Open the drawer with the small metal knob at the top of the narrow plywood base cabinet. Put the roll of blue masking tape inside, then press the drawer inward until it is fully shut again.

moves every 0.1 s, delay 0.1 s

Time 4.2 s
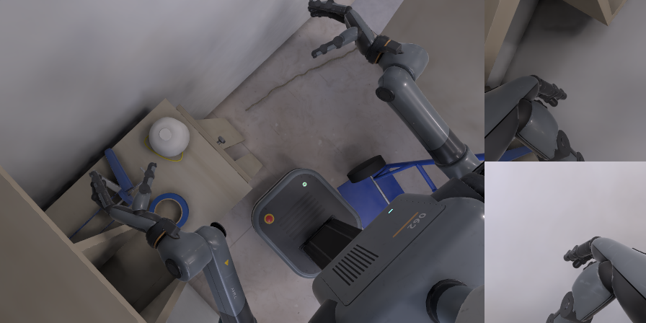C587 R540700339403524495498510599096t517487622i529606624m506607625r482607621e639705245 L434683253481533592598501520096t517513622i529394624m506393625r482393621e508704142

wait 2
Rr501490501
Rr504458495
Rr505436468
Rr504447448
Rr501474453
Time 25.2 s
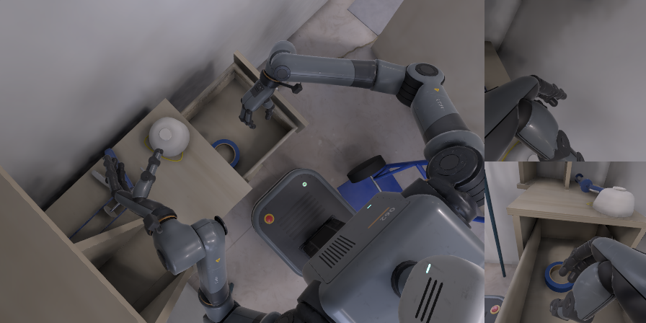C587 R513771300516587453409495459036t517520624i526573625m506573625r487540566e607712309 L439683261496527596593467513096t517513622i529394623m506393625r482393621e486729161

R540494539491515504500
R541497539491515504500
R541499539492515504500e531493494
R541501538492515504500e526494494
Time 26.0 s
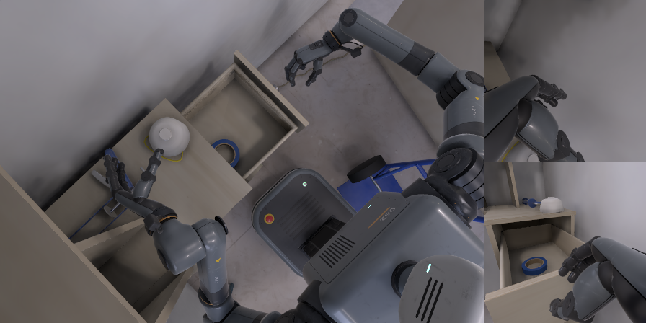C587 R545775330482573435402479504036t517520624i526573625m506573625r487540566e632709304 L439683261496527596594467513096t517513622i529394623m506393625r482393621e486729161

R491539493500501499500
R486528488
R486514487501500500500
R487503487
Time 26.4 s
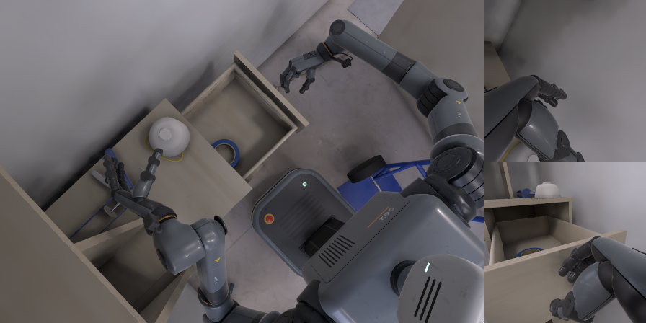C587 R541790326481572434402479506036t517520624i526573625m506573625r487540566e623717302 L439683261496527596593467513096t517513622i529394623m506393625r482393621e486729161

R488500487
R486500485e501500499 L500500500
R478500479
R471500470i500505501
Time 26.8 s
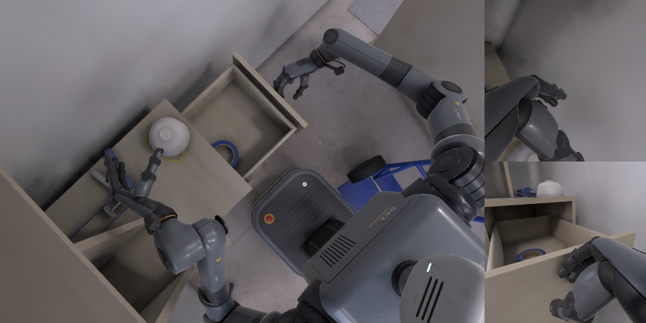C587 R535790321480573434402479506034t517520624i526568624m506573625r487540566e623718300 L439683262496527596594467513096t517513622i529394623m506393625r482393621e486729161

R466500465i501507502
R463500463i501508502 L499500498
R462499462i501509501
R462499463e487507497
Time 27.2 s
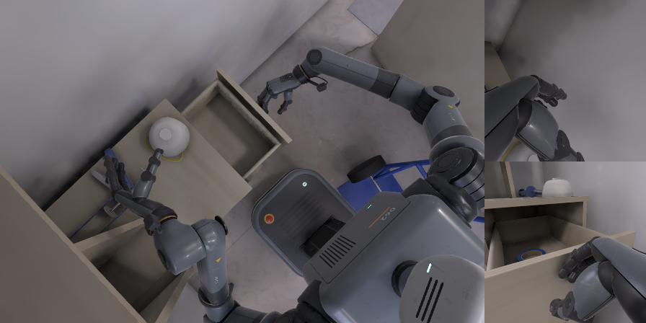C587 R521790308481573434402479506035t517520624i526569624m506573625r487540566e621721298 L439683261496527596593467513096t517513622i529394623m506393625r482393621e486729161

R463499464i501510501e485506498
R463499464i501510501e483507497
R463499464i501511501e481507495
R464499465i501511501e479507495
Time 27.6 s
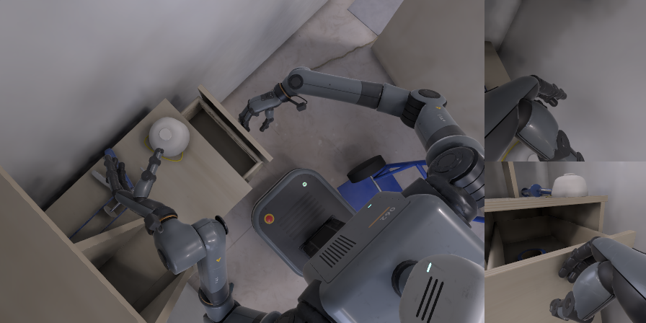C587 R506790293481573434402479505035t517520624i526570624m506573625r487540566e615724297 L439683262496527596593467513096t517513622i529394623m506393625r482393621e486729161

R468499470i501511501e480506496
R473498474
R480498481
R485498486
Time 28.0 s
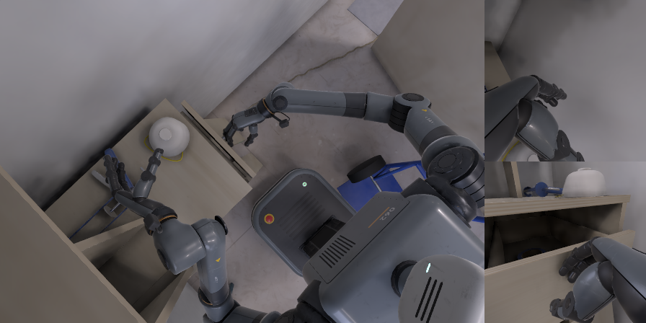C587 R494790281481573434402479505037t517520624i526574625m506573625r487540566e607726295 L439683262496527596593467513096t517513622i529394623m506393625r482393621e486729161

R490499491
R493500493
R493500493i500505501 L499500499
R493500492
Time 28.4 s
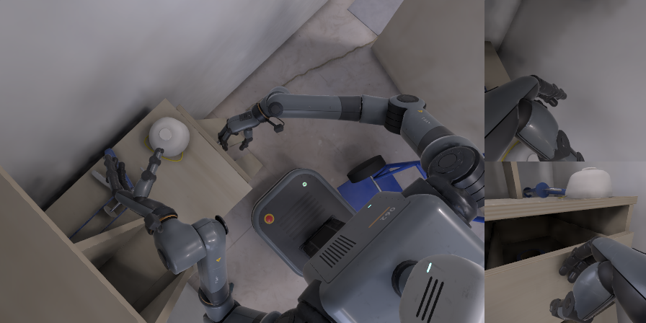C587 R490790279480573435402479506037t517520624i526574624m506573625r487540566e604727294 L440683262496527596594467513096t517513622i529394623m506393625r482393621e486729161

hold
L499501499
L499500498
Ri501512501
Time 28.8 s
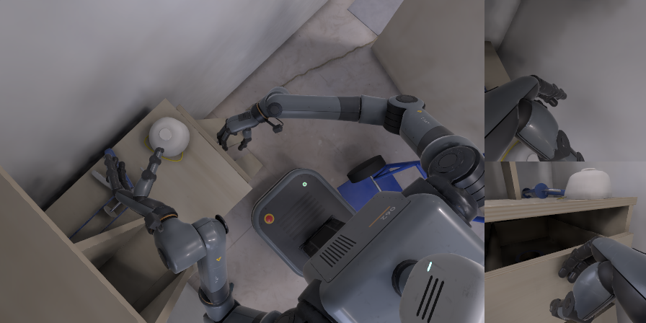C587 R490790279480573435403478507035t517520624i526570624m506573625r487540566e603727294 L440683262496527596594467513096t517513622i529394623m506393625r482393621e486729161

R498501493t500498500i501515501m500502500
R505499498t500492500i502522500m500508500
R513497506499498499500t500488500i503528499m500512500
R522491517t500490500i503526498
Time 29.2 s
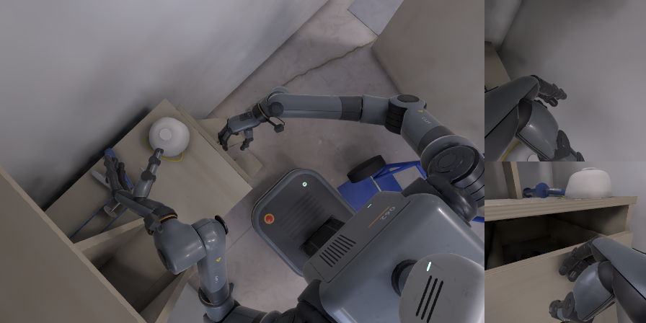C587 R492790279480573434402479506046t517516624i526579625m506578625r487540566e604727294 L439683261496527596593467513096t517513622i529394623m506393625r482393621e486729161

R530486524500499499500i502519497
R532482526i500498500 L501500501
R530480523i499488502e526485511 L501500502
R525480519500499500500i499486502e522486510
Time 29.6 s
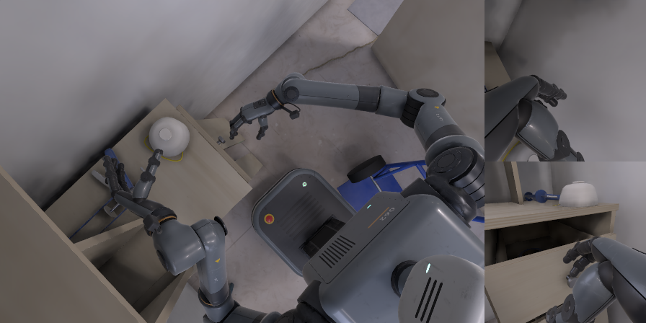C587 R504783289482573434402480505067t517508624i528597623m506585625r487540566e614724297 L439683261496527596593467513096t517513622i529394623m506393625r482393621e486729161

R519482514i499491501e517489507
R514486510
R510491507i500498500
R505495504
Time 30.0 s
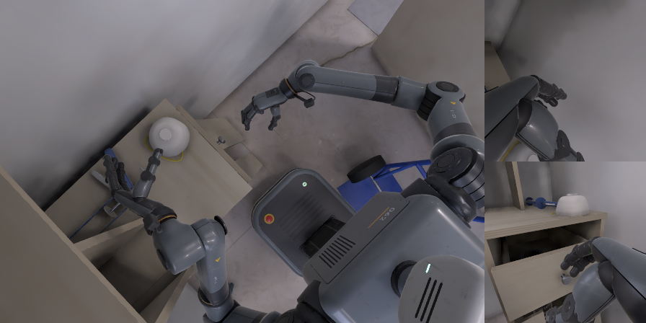C587 R512776294482573434402480504061t517508624i527586625m506585625r487540566e623718300 L439683262496527596593467513096t517513622i529394623m506393625r482393621e486729161

hold
hold
hold
hold
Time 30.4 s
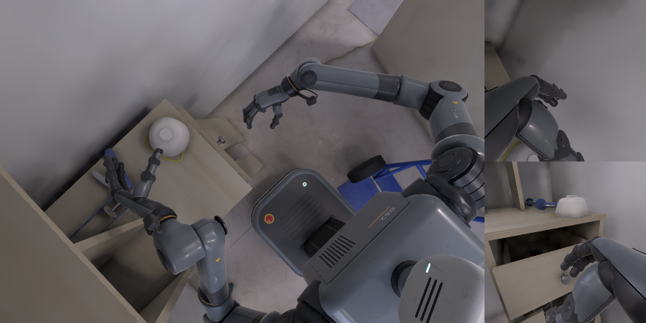C587 R512775295482573434402480504061t517508624i527585625m506585625r487540566e624718301 L439683262496527596593467513096t517513622i529394623m506393625r482393621e486729161

hold
hold
hold
hold
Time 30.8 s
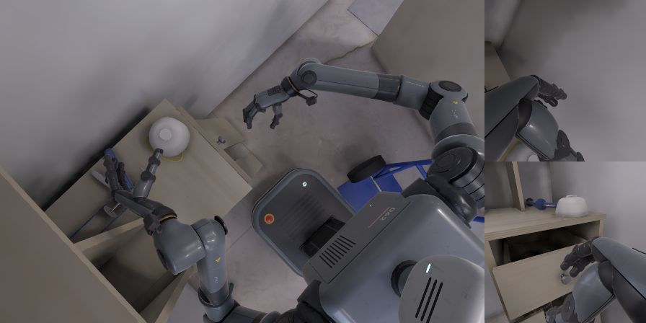C587 R512775295482573434402480504061t517508624i527585625m506585625r487540566e624718301 L439683262496527596593467513096t517513622i529394623m506393625r482393621e486729161

done
